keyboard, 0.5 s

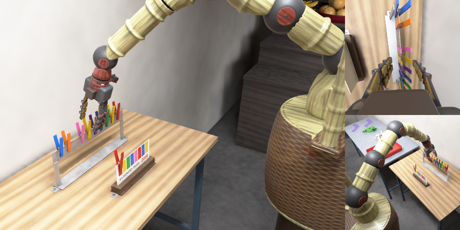R -293 620 1133, -29 94 17, -82 -34 47, 64. Camera 819, 1 46 89, 100 -3 0

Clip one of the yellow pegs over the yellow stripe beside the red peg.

> x43
